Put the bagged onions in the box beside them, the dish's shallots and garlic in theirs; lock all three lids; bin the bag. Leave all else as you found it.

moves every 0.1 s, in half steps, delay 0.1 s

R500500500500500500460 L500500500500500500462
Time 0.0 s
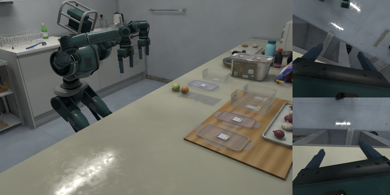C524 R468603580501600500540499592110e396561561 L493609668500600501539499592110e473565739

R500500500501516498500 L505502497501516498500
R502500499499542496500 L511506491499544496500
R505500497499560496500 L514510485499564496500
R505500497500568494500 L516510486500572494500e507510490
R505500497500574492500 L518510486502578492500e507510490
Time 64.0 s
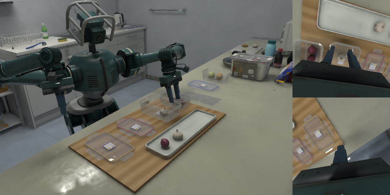C524 R418604447515595473412500453000e340574479 L530621500519597484434501425041e540580581

L487504397
L487502397495500496500
L485502396
L487502405497500497500
L491502421497500497500
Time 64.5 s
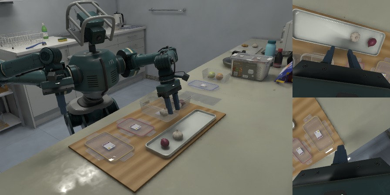C524 R418604447515595473412500453000e340574479 L525622470521596481434500425041e521581552

L494502446497500497500
L498502477
hold
L504500499
hold
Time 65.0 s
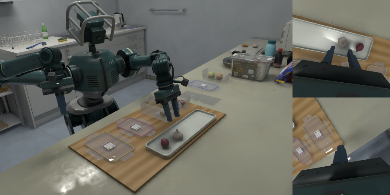C524 R418604447515595473412500453000e340574479 L524622461523595480434500425041e513582546

L500500500
L503512497499500498519
L511532489497500497500
L515548483497500497500
L517554482495500495500
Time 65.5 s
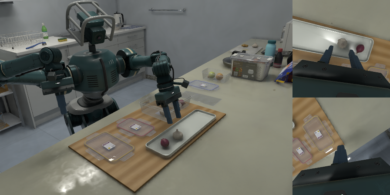C524 R418604447515595473412500453000e340574479 L526626460524595479434500425060e514585546

L517552482495500495500
L517550484495498495500e496522491
L510538488e495512495
L504516495
L502502499
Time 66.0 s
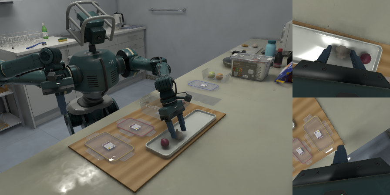C524 R418604447515595473412500453000e340574479 L529638456528593476434500425060e513590544

hold
hold
L500500500500500500496
hold
hold
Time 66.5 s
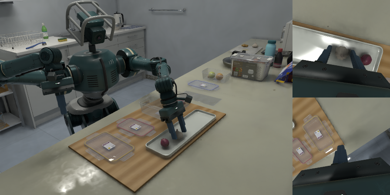C524 R418604447515595473412500453000e340574479 L530638456528593476434500424056e513590544

L500500500500500500496
hold
L500500500500500500496
hold
L499500502500500500496
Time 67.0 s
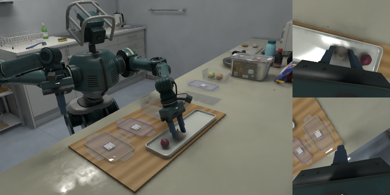C524 R418604447515595473412500453000e340574479 L530638456528593476434500424048e513590544

hold
L500500500500500500496
hold
hold
L500484500
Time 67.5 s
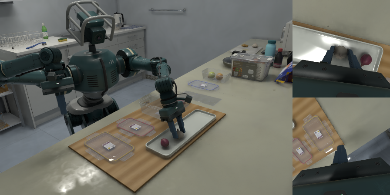C524 R418604447515595473412500453000e340574479 L530639456528593476434500425043e513590544

L500454500500500500496
L497424503
L495410511
L489422530501502502500
L481452559503502503500
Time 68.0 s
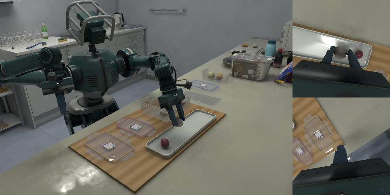C524 R418604447515595473412500453000e340574479 L528621459527593476434500425043e513582546

L472478584505500505500e570472567
L467494595507500506500e568478575
L466500600507502506500
L466504600509502507500
L466506600508500508500
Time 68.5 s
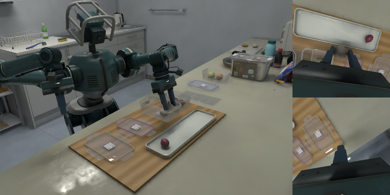C524 R418603447515595473412500453000e340574479 L520618483523595479433500426043e531577565

L466506600508500508500
L465504602507500506500e534496564
L466504600507500506500e528494562
L468504593507502506500e524498556
L472504577507502506500e519502545
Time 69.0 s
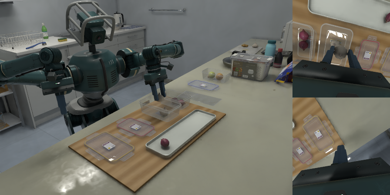C524 R418604447515595473412500453000e340575479 L512619507518597483433500426043e538577579

L480504557505500505500e512502532
L489502530
hold
hold
hold
hold
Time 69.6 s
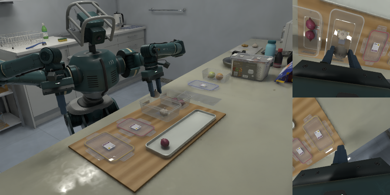C524 R418604447515595473412500453000e340575479 L508619517515598486433500426043e541577586

L500526500
L500552500
L500562500
L499560498
L498560499
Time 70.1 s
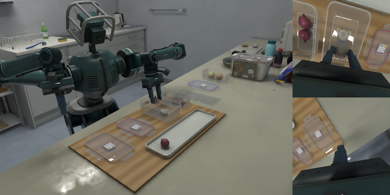C524 R418603447515595473412500453000e340575479 L508631516515598486433500426043e543583586

L500554500
L500532500
hold
hold
hold
L500500500500500500510
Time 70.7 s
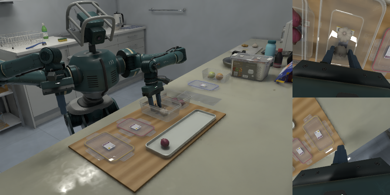C524 R418604447515595473412500453000e340575479 L508638517515598486433500426043e543586586

hold
hold
hold
L500482500e498484501
L500454500
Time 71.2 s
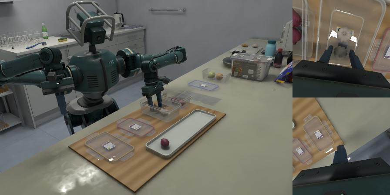C524 R418604447515595473412500453000e340574479 L508638517515598486433500426053e543585586

L500428492501502498500
L502418480499504498500
L501434452495506496500
L503468422491510493500
L503496399490514491500e471494440
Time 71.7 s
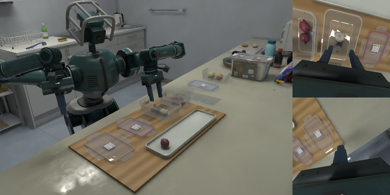C524 R418603447515595473412500453000e340574479 L508622511516597484431500428053e541579582

L505506393488514490500e468498437
L504504391488514492500e467504439
L503506393488516492500e465508440
L505508391486516490500e460508441
L505506391486514490500
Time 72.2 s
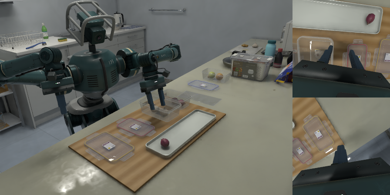C524 R418604447515595473412500453000e340575479 L509622481521593471421499439053e529579563

L503506393488514492500
L503508393488516492500
L505506402488514490500
L502506418490512493500
L501504444491508495500
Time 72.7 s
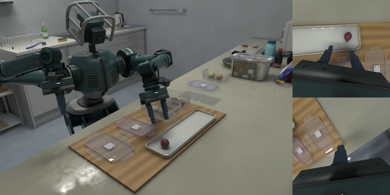C524 R418604447515595473412500453000e340574479 L510623456523589460414500449053e518583550

L501502475
L502500494
hold
hold
L507520490
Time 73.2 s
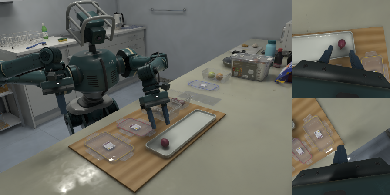C524 R418604447515595473412500453000e340574479 L510623449524587456412500452053e514584546

L512540479
L513552475
L513550475
L511546474
L510542478
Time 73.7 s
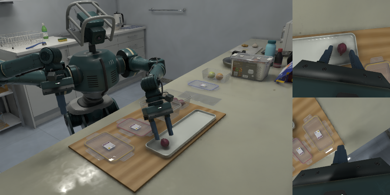C524 R418603447515595473412500453000e340574479 L514635443523587456412500452053e508592541

L506526487
hold
hold
hold
L502500499500500500496
hold
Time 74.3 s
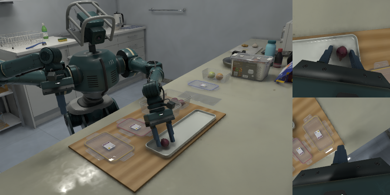C524 R418604447515595473412500453000e340574479 L514639441524587456412500452053e507594540

hold
L498500501500500500496
hold
L500500500500500500496
hold
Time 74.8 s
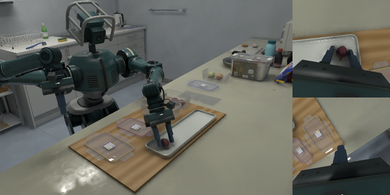C524 R418604447515595473412500453000e340574479 L514639441524587456412500452041e507594540

L500500500500500500496
hold
L500500500500500500496
hold
L500500500500500500496
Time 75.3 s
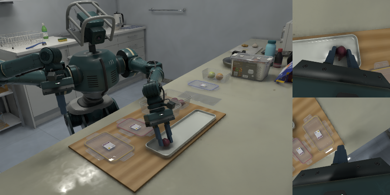C524 R418604447515595473412500453000e340574479 L514639441524587456412500452033e507594540

hold
hold
L500494500500500500496
L500468500
L500436500e488464499
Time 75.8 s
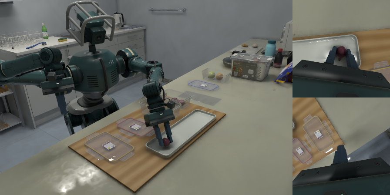C524 R418604447515595473412500453000e340575479 L515636441524587456412500452031e506593540

L501412511e495450503
L502406523502498501500e506450514
L508434554503494503500e548458536
L510468582505492504500e581470560
L515492602507492506500e592480573
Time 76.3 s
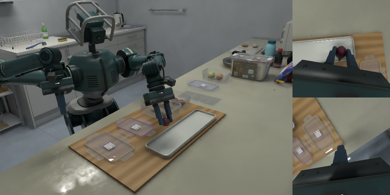C524 R418604447515595473412500453000e340574479 L515618449524588458414500450031e510583544

L513500608509490507500
L514506612510490507500
L514504612510490507500
L514504612509490507500
L513504610509488507500e548496580
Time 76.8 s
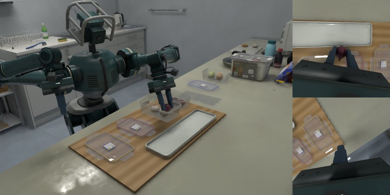C524 R418604447515595473412500453000e340574479 L519618478522591466418498442031e531580564

L513506610510488507500e542498580
L514504612510490507500e538502581
L514504612509490507500e533504584
L514504612509490505500e528506585
L513504610511490505500e522506585
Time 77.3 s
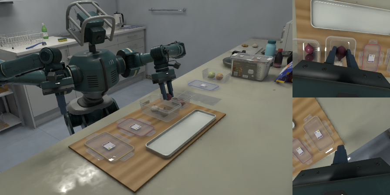C524 R418603447515595473412500453000e340574479 L523618510520595475425499434031e543580591

L513504610509490507500
L513506610509488507500
L513504610509488507500
L510504596509492507500
L509502579507494506500
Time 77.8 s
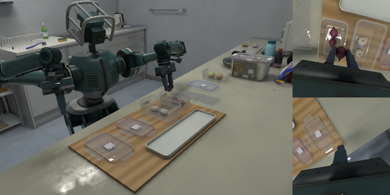C524 R418604447515595473412500453000e340575479 L526619536517597483431499427031e546583610

L505502547505494504500
L503502518
hold
hold
L500526500
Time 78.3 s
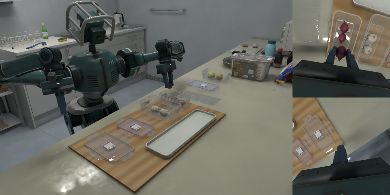C524 R418604447515595473412500453000e340575479 L527619544515598486434500425031e546586619

L498550499
L500562500
L500560500e501516511
L500560500
L499552502
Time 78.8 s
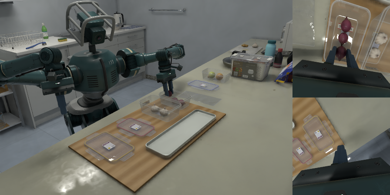C524 R418604447515595473412500453000e340575479 L527633545515598486433500425031e547590621

L499532502
hold
hold
hold
L500500500500500500510
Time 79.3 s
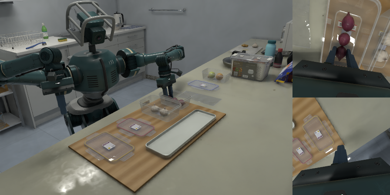C524 R418604447515595473412500453000e340575479 L527639545515598486433500425031e547592622

hold
hold
hold
R502500501 L500498500
R515508504497494497500 L501476498
R533518509493490494500e507496498 L501446498
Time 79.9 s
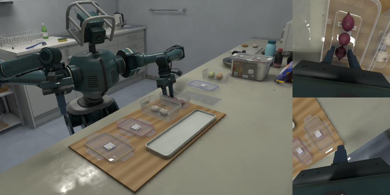C524 R418604447515595473412500453000e340574479 L527639545515598486433500425041e547592622

R548524513492486492500e509496496 L506424502
R555526518490484491500e512498493 L517414505
R561532519488484490500 L545428510499498498500
R563532520489482489500 L572450516497496495500
R564532522489482489500 L590466519497496497500
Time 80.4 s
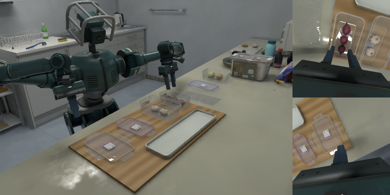C524 R430610451525591467418502442000e344574477 L532620546516598486434500425041e546587622

R564530522487482488500 L594472520497496497500
R565532520487482488500 L594474520497494495500
R565532520489480489500e530498488 L596472521497494495500e495498519
R565532520489480489500 L596472521497496495500
R562530522487482488500 L594472520497496495500
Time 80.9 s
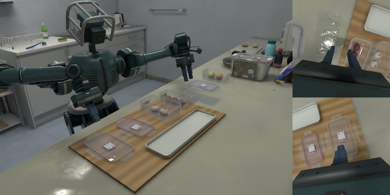C524 R450619457542583463431502428000e353574473 L559611552520597484438500422041e544588630

R561530521489484489500 L592474520497494495500
R557528520491484489500 L592474520497494495500
R550524516491486489500 L581478516497496495500
R542520514492488492500 L565482514497496497500
R524512509495492495500e518500497 L540488507
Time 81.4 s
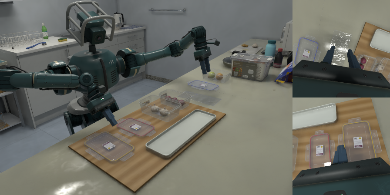C524 R465627462555574462442500418000e362577469 L583605557524595482441500419041e545587628

hold
R500498500 L500498500501500498500
hold
R500500500 L500500500
B495498491
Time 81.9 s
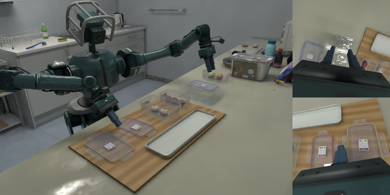C524 R467628463557573462444500417000e363576469 L586604558525595482442500419041e545587628

B486495475
B476492459
B472491453
B476492459
B485495475
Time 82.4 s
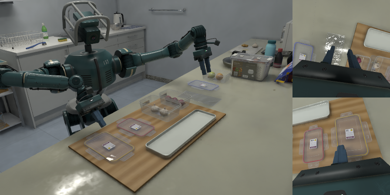C524 R447628464553573456436500423000e344576480 L575603546523595480434500425041e541587619

hold
hold
hold
hold
hold
